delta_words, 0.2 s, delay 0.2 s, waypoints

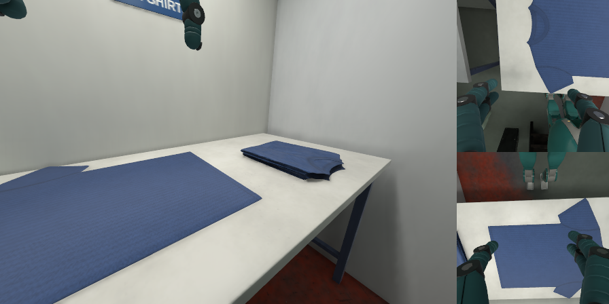R -92 -72 161, 0 100 0, -80 0 -59, 113, tips 0 -66 146, 12 64 147, -12 64 147. L -486 -101 15, 1 100 0, 81 -1 59, 113, tips 0 66 146, 12 -64 147, -12 -64 147. Base. Head -35 18. Camera 1046, 0 31 95, 100 0 0

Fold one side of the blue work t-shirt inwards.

R right 10 down 30 away 30 ccw 9 close 27t500511500i500483500m500483500 L down 30 away 5 ccw 9 close 26t500489500i500517500m500517500 B500500500 E501500
